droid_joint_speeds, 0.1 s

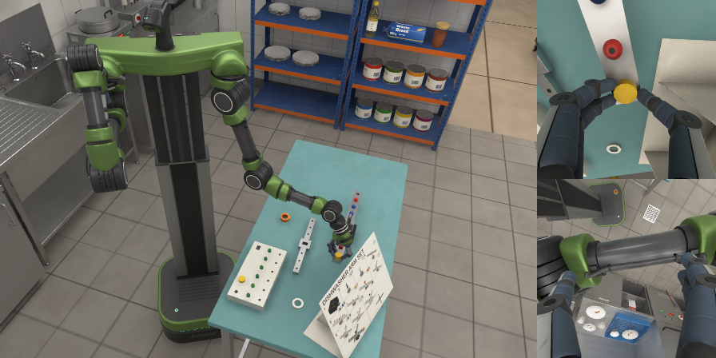R joints -4 81 128 -3 110 2, 253 -201 1659, 0 0 -100, 100 0 0, 126, tips 0 -75 146, 12 74 147, -12 74 147. L joints 54 13 74 12 -48 161, 409 640 948, 0 0 -100, 77 64 0, 24, tips 0 21 146, 12 -21 146, -12 -20 147. Torso joints 844. Base. Camera 1488 93 2451, -72 15 -68, 17 98 3

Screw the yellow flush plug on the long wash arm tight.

[0.00, 0.00, 0.00, 0.00, 0.00, 0.00, 0.00, 0.000, 0.000, 0.000, 0.000, 0.000, 0.000, 0.000, 0.000, 0.000, 0.19, 0.12, -0.15, 1.13, -0.44, -1.87, 0.93, 0.000, -0.073, -0.025, 0.000, 0.055, -0.019, 0.000, 0.063, -0.016, 0.000, 0.000, 0.000, 0.00]
